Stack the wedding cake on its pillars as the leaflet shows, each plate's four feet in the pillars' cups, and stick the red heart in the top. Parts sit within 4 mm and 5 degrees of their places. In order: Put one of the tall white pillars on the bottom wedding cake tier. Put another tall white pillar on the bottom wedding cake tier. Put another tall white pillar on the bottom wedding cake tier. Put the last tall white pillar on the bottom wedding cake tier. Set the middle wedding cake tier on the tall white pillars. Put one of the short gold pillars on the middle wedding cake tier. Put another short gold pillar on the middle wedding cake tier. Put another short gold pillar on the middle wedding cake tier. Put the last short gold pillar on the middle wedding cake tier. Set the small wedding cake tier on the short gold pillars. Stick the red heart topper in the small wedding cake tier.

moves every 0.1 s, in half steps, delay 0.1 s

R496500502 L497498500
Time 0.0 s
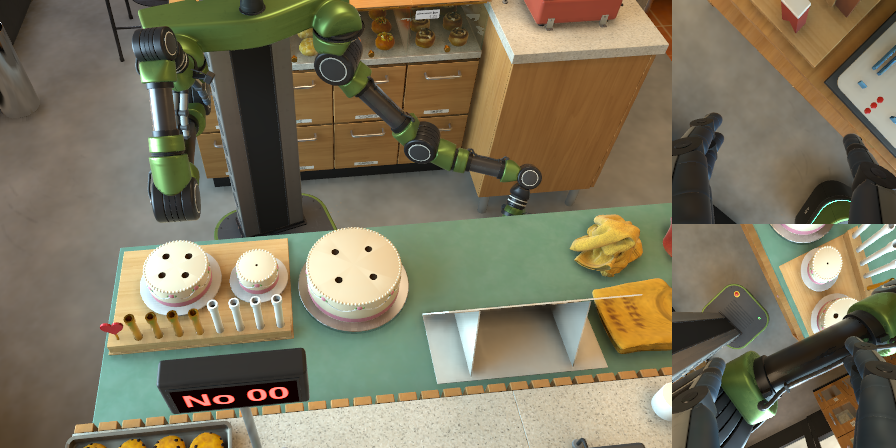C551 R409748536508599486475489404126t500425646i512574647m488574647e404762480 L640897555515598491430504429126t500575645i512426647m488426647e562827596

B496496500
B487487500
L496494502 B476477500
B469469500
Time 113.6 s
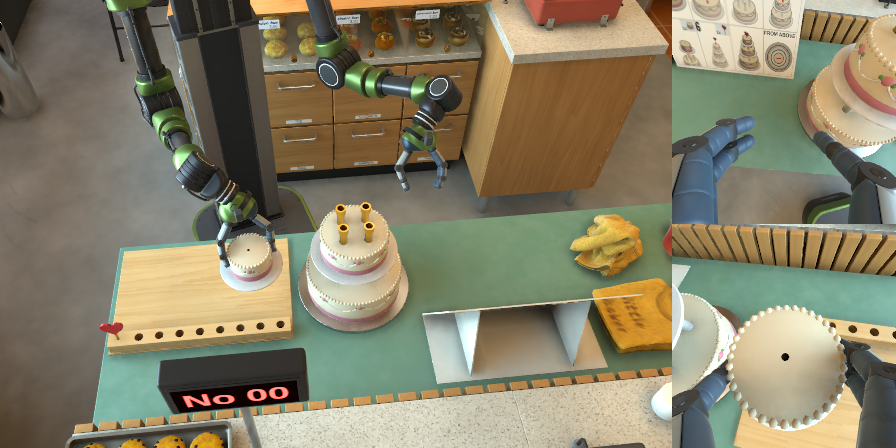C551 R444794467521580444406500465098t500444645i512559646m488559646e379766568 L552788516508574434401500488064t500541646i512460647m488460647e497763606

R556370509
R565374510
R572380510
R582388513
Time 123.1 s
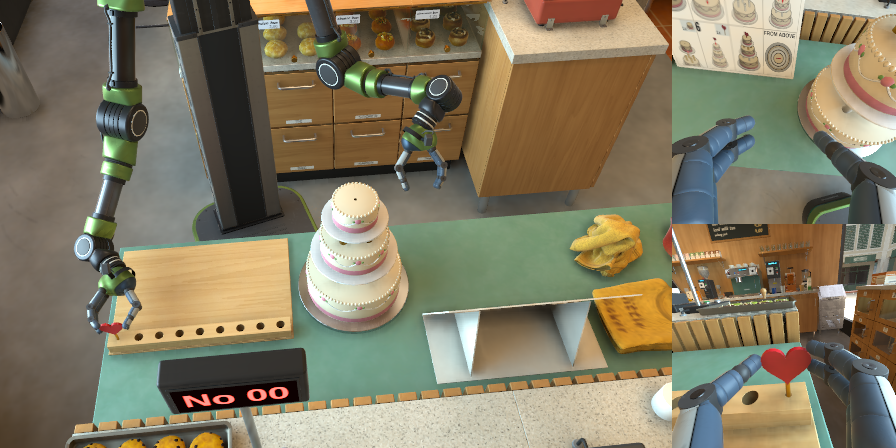C551 R362819430510507401401500490048t500467646i512532647m488532647e358759547 L551788515508574434401500488064t500541646i512460647m488460647e497763606

R499458502t500508498i500494499m500494499
R500430503t500509498m500493499
R517410507t500509498i500493499m500492499
R544402517
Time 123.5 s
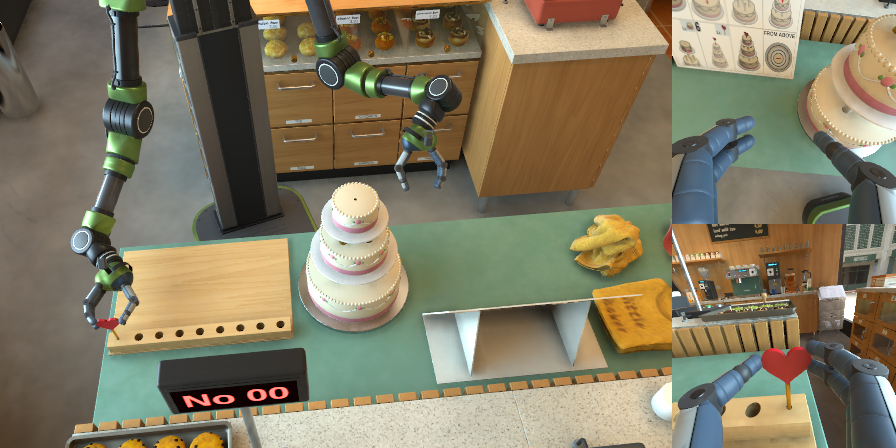C551 R362811430510508401401500490046t500468645i512532647m488532647e360761553 L551788515508575434401500488064t500541646i512460647m488460647e497763606

R573404526i500492498
R592410533
R603416536
R607420536
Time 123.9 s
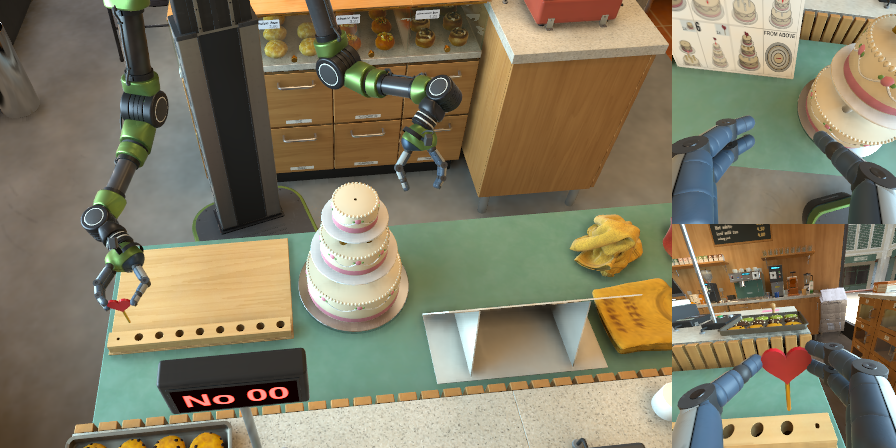C551 R374795434510508401401500490046t500469645i512531646m488531647e367766567 L552788516508575434401500488064t500541646i512460647m488460647e497763606

R610424536
R609424537
R609426537
R609426537
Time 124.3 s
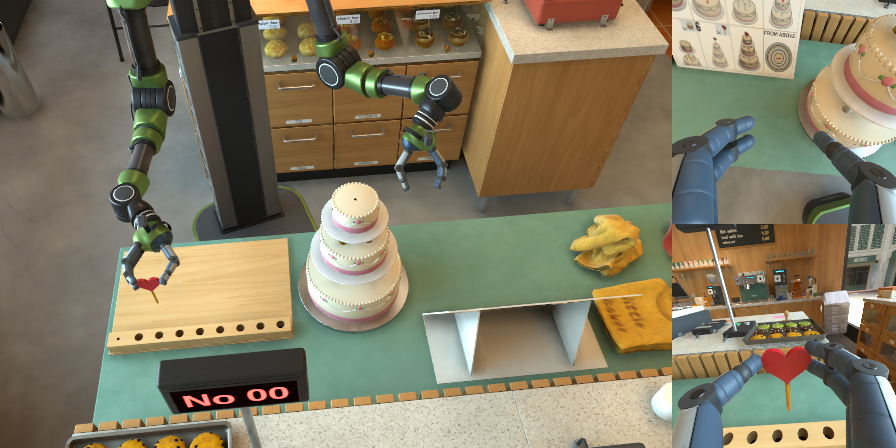C551 R393783440510508401401500490046t500469645i512531646m488531647e370767578 L552788516508575434401500488064t500541646i512460647m488460647e498763606

R610426536
R610428536500498500500
R610428536
R612430537
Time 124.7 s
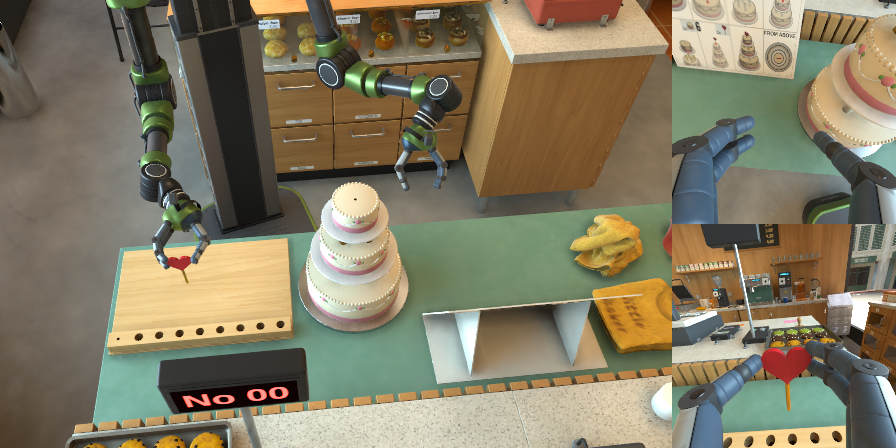C551 R412770446510508401401500490046t500469645i512531646m488531647e371768583 L552788516508574434401500488064t500541646i512460647m488460647e498763606

R612430537500500500500
R612430537
R612430537
R613430538
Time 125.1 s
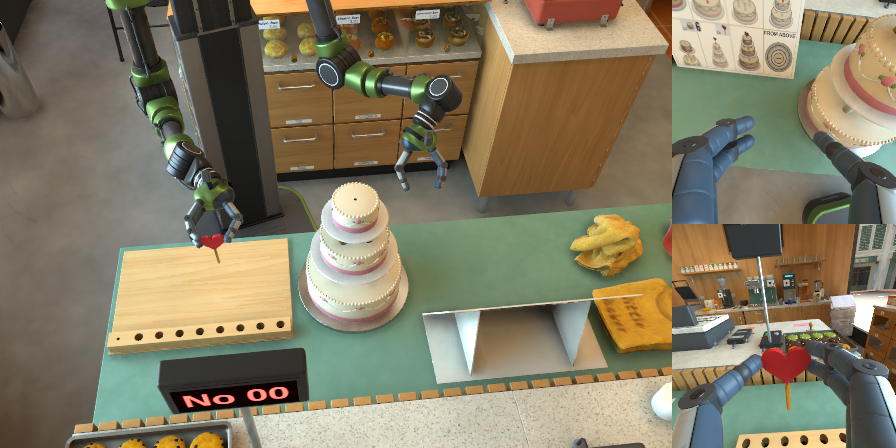C551 R432759451510509401400499490046t500469645i512531646m488531647e371768583 L552788516508574434401500488064t500541646i512460647m488460647e498763606

R613432538
R612434540
R612434540
R613436538501500498500
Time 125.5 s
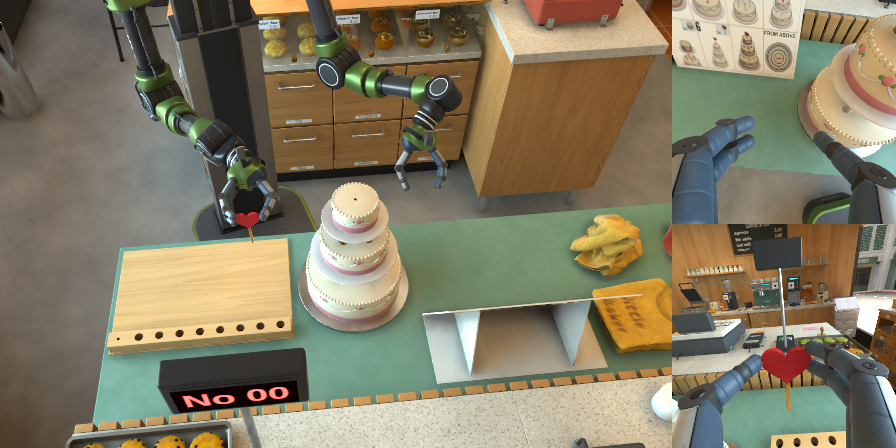C551 R452748458510508401401499490046t500469645i512531646m488531647e376767577 L552788516508575434401500488064t500541646i512460647m488460647e498763606

R613438538
R616440538
R615440539502498501500
R617444541
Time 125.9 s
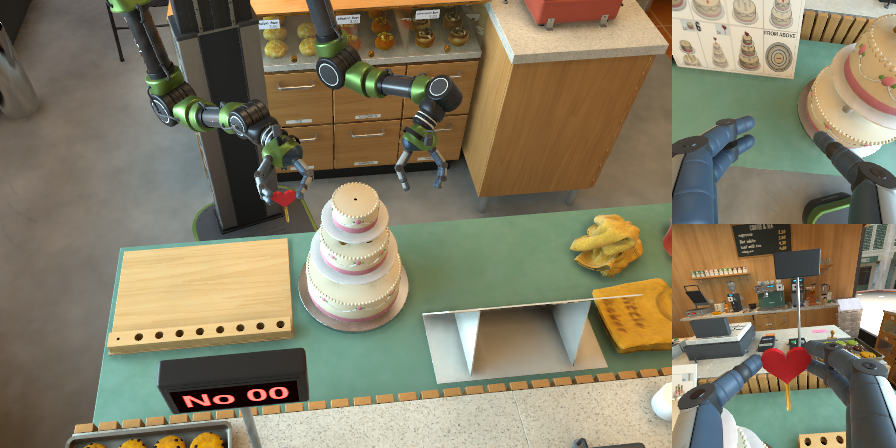C551 R472737464510509401400500490046t500469645i512531646m488531647e386765570 L552788516508575434401500488064t500541646i512460647m488460647e497763606

R617446541
R619452540
R616462538
R607480536
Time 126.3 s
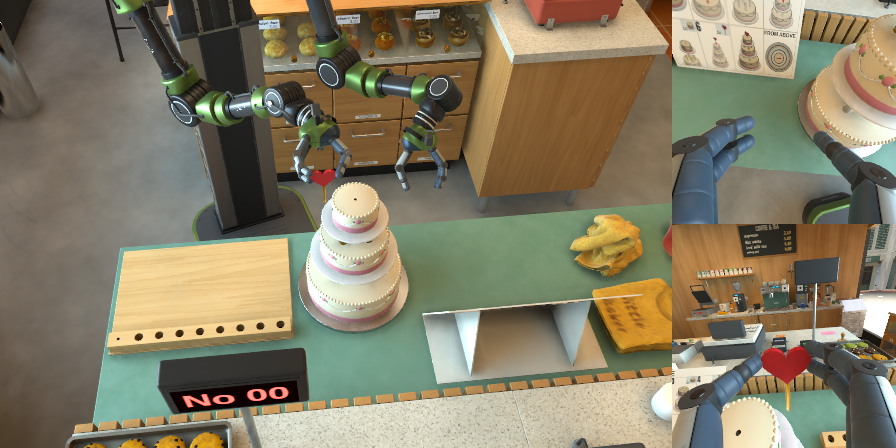C551 R493729470510510401401499490046t500469645i512531646m488531647e401761565 L552788516508574434401500488064t500541646i512460647m488460647e497763606

R585498530
R553512522
R526516512
hold
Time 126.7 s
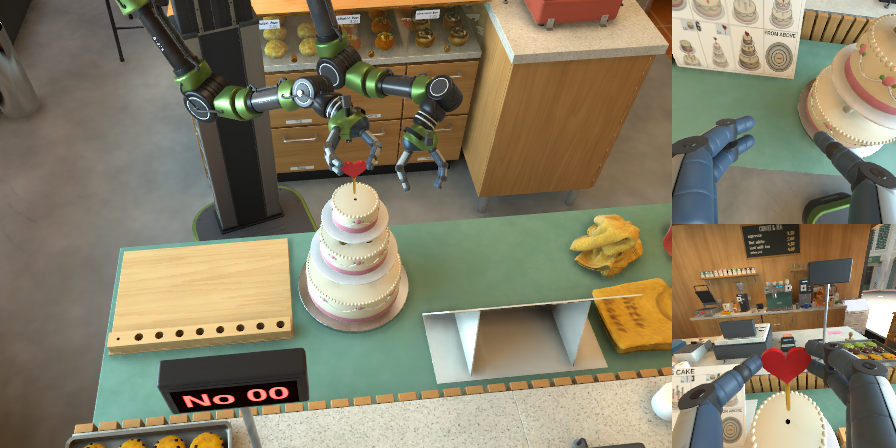C551 R507729475510510401401499490046t500469645i512531646m488531647e412756564 L552788516508574434401500488064t500541646i512460647m488460647e497763606

hold
hold
hold
Ri500494499m500492498
hold
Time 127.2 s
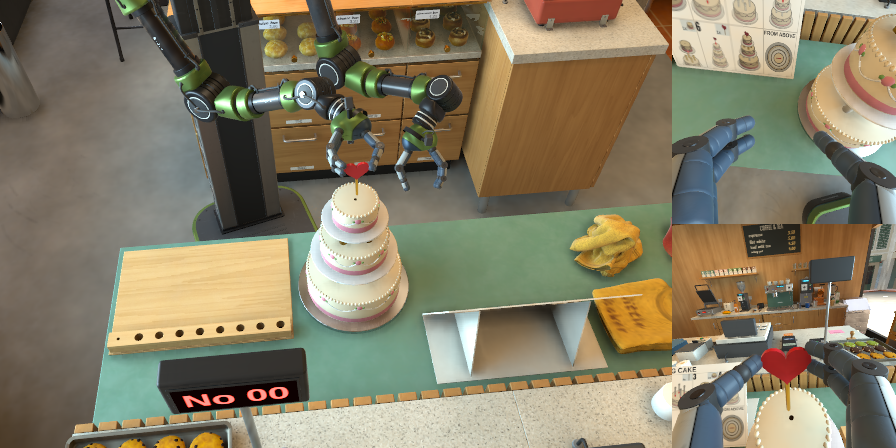C551 R508730475510510401401499489046t500469645i512531646m488531647e412756564 L552788516508574434401500488064t500541646i512460647m488460647e497763607

hold
R494498501
hold
hold
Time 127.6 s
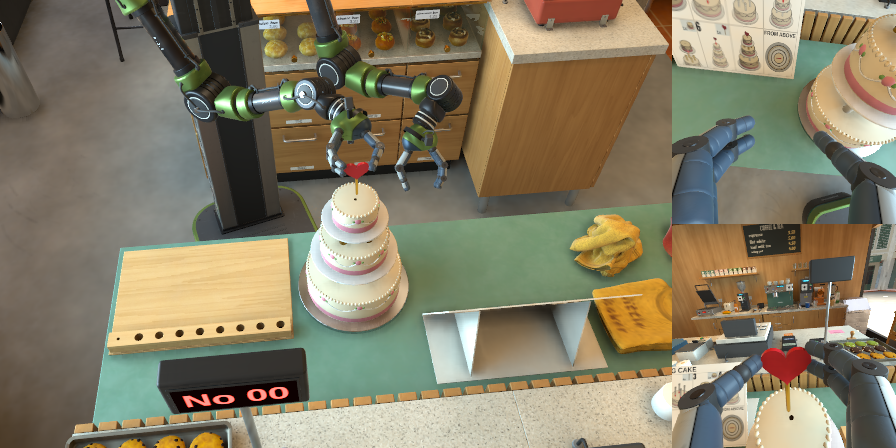C551 R508730475511510401401499489046t500469645i512531646m488531646e412756564 L552788516508574434401500488064t500541646i512460647m488460647e497763606

hold
R496504502499502502500
R495510504498502503500
R496514505496502505500
R498514503
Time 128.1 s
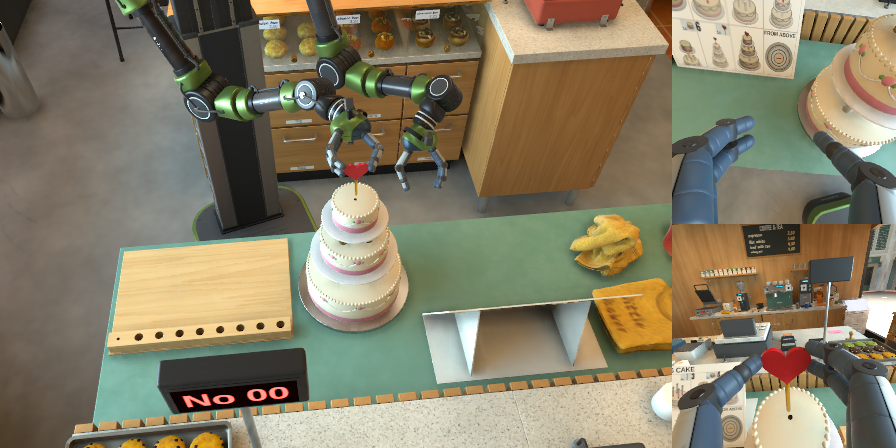C551 R507731475510509401401498490046t500469645i512531646m488531646e412756564 L552788516508574434401500488064t500541646i512460647m488460647e497763606

R496514502
R496514502
R496518502
R497524500
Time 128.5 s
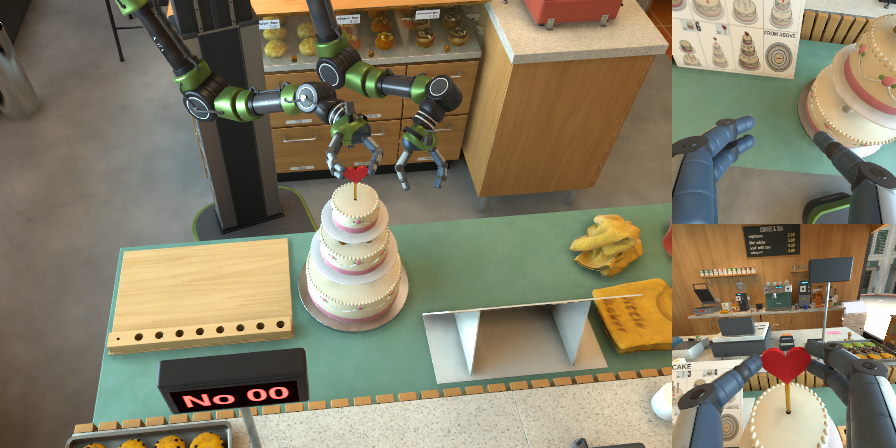C551 R507733475509508401401496491046t500469645i512531646m488531646e411756565 L552788516508574434401500488064t500541646i512460647m488460647e497763606

R497534500
R497542500
R496542502
R498534503
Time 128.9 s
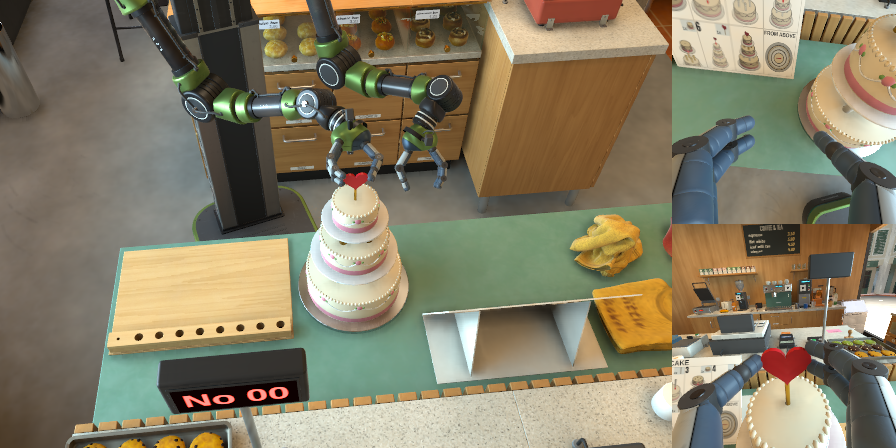C551 R507739475509508401401496491046t500469645i512531646m488531646e410757565 L552788516508574434401500488064t500541646i512460647m488460647e497763606

R498520503
hold
hold
hold
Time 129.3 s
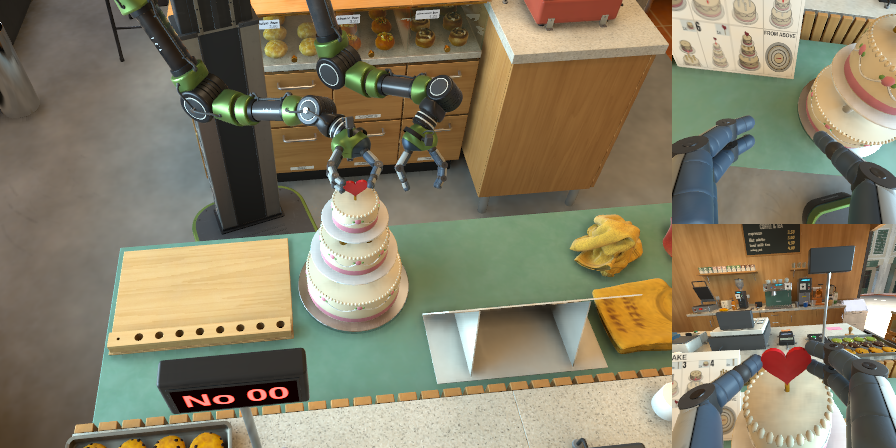C551 R508744475509508401401496491046t500469645i512531646m488531646e409758566 L552788516508574434401500488064t500541646i512460647m488460647e497763606

Rt500504499i500497499m500496499
Rt500499500i500499500m500499500
Rt500498500i500501500m500501500
Rt500498500i500503500m500503500
Rt500497500i500504500m500504500
Rt500492500i500509500m500509500
Rt500489500i500512500m500511500
hold
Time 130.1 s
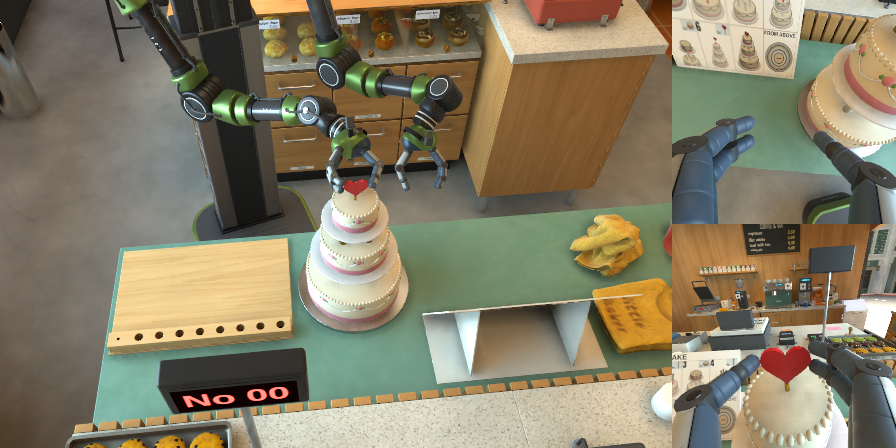C551 R508744475509508401401496491055t500464645i512536646m488536647e409758566 L552788516508574434401500488064t500541646i512460647m488460647e497763606

Rt500494500i500505500
Ri500502500
hold
hold
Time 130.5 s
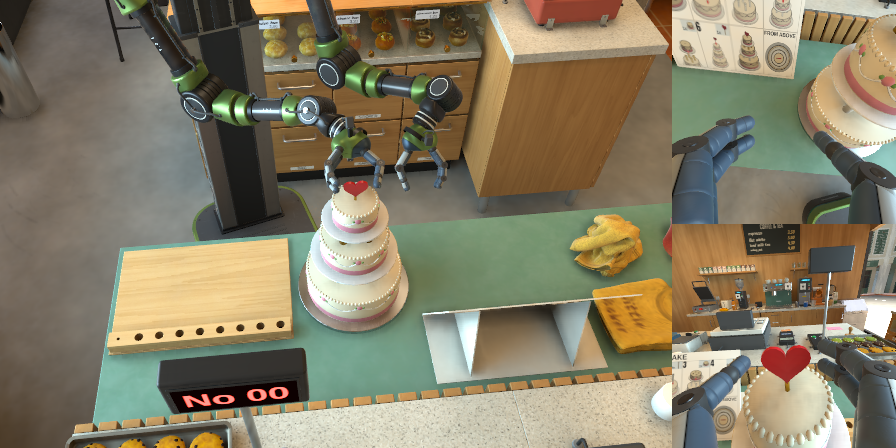C551 R508744475509508401401496491074t500454645i512545646m488544646e409758566 L552788516508574434401500488064t500541646i512460647m488460647e497763606

R495498506
R495496516
R491494536
R489492559
R478484578
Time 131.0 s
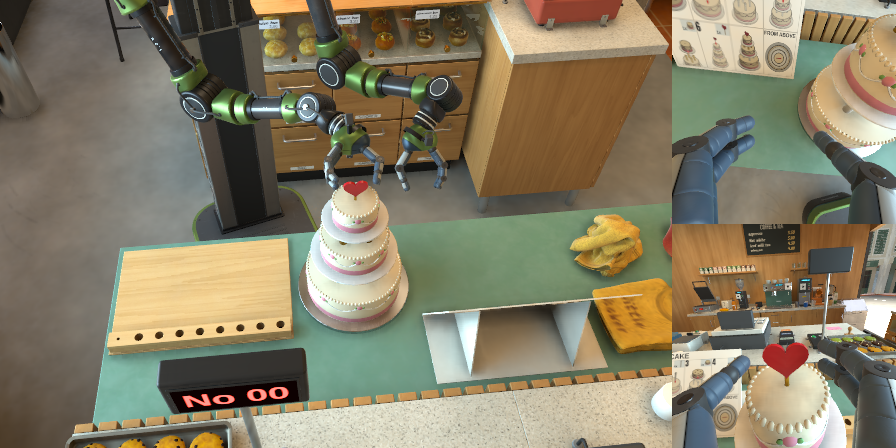C551 R507743479509508401401496490074t500454645i512545646m488544646e408758567 L552788516508574434401500488064t500541646i512460647m488460647e497763606

R459470589
R447458590
R441454584
R449460567
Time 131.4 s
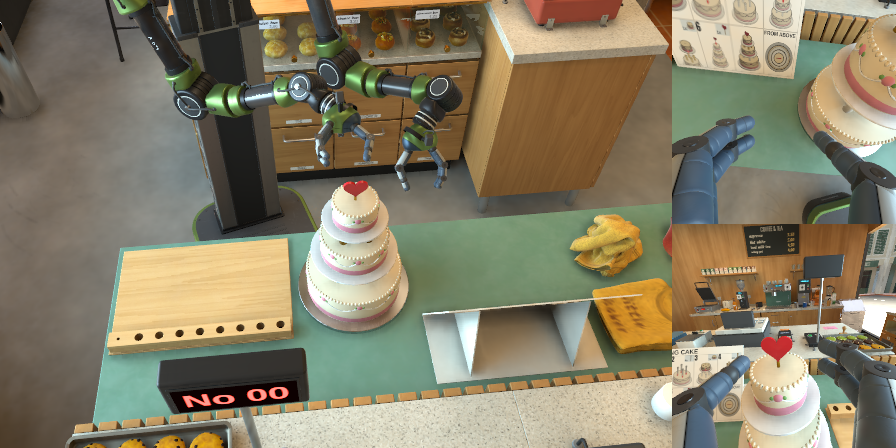C551 R500737495510509401401496490074t500454645i512545646m488544646e400762575 L552788516508574434401500488064t500541646i512460647m488460647e497763606

R460470548
R474482528
hold
hold
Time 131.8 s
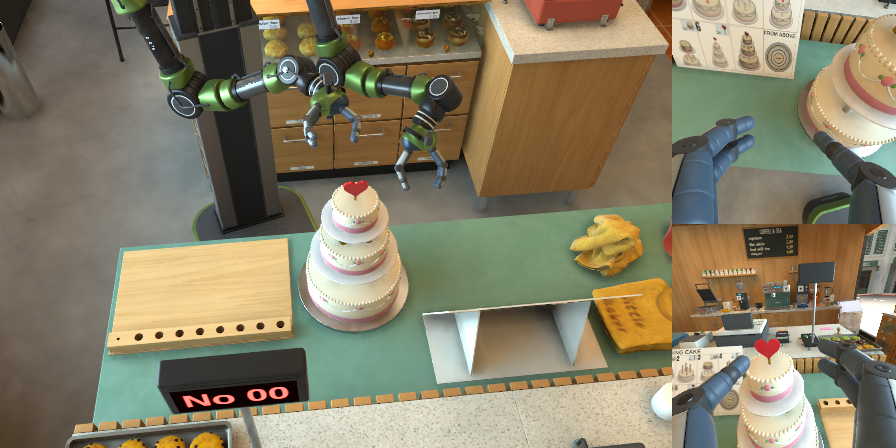C551 R495734501509509401401496490074t500454645i512545646m488544646e396764577 L552788516508574434401500488064t500541646i512460647m488460647e498763606

hold
hold
hold
hold
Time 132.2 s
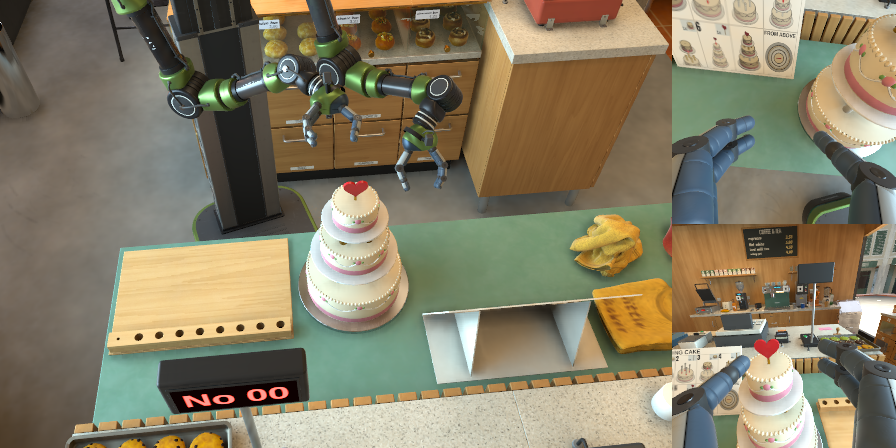C551 R495734501509508401401496490074t500454645i512545646m488544646e396764577 L552788516508574434401500488064t500541646i512460647m488460647e498763606

hold
hold
hold
hold
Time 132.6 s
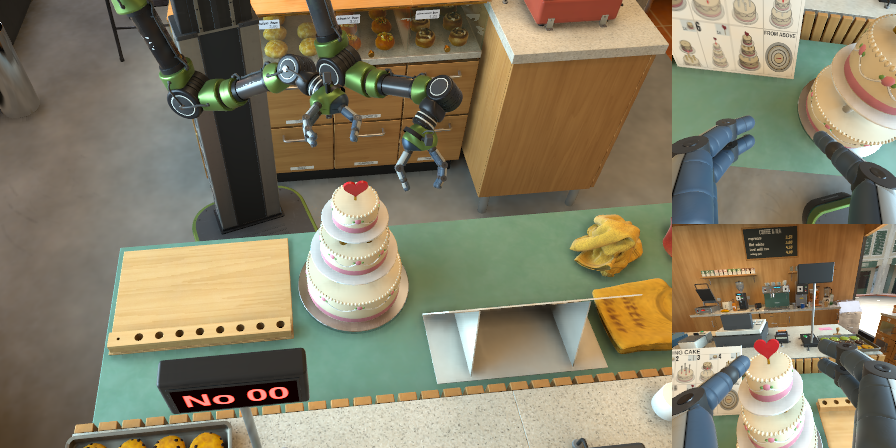C551 R495734501509508401401496491074t500454645i512545646m488544646e396764577 L552788516508574434401500488064t500541646i512460647m488460647e497763606

done
